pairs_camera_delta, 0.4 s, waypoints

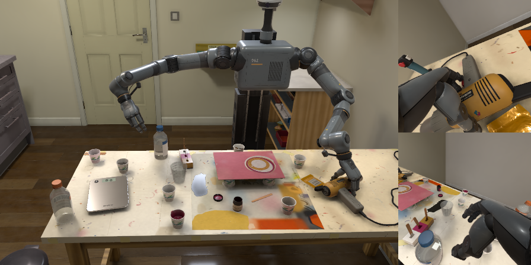R -275 -36 1536, 41 76 51, 18 47 -86, 70, tips 17 3 123, 27 90 124, 6 90 125, -13 40 66. L 650 249 1427, -7 84 54, -55 -48 68, 84, tips 17 14 121, 29 -106 123, 6 -67 125, -13 -40 66. Base. Camera 1683, 1 -88 -48

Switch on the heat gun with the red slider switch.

R: position x=+0 y=+0 z=+0 grip=-1 thumb thumb_x=+0 thumb_y=+0 thumb_z=+0 index index_x=+0 index_y=+0 index_z=+0 middle middle_x=+0 middle_y=+0 middle_z=+0 ring ring_x=+0 ring_y=+0 ring_z=+0 | L: position x=+0 y=+1 z=+1 rotation rx=+0.0 ry=-0.1 rz=+0.1 grip=-26 thumb thumb_x=+1 thumb_y=-44 thumb_z=+3 index index_x=-1 index_y=+18 index_z=+4 middle middle_x=+0 middle_y=+16 middle_z=-7 ring ring_x=+0 ring_y=+0 ring_z=-5
